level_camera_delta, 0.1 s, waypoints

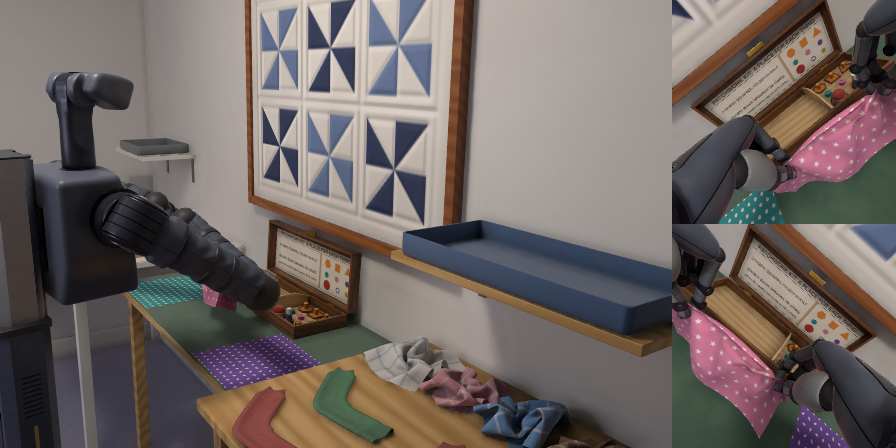R -307 552 1702, 4 99 13, 72 -12 68, 0, tips 19 53 123, 24 66 125, 5 55 125, -10 43 56, -22 42 51. L -392 556 1848, 14 99 -5, -92 11 -39, 0, tips 16 -40 126, 18 -53 126, 6 -45 63, -10 -43 56, -22 -42 51. Base. Camera 705, 0 23 97, 100 -1 0

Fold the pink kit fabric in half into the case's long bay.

R505490507501500499500t499512494i499494499m500491496r500500500l501500500 L506485510501500497501t501481493i502519492m500500500r500500500l501501500 B500500500
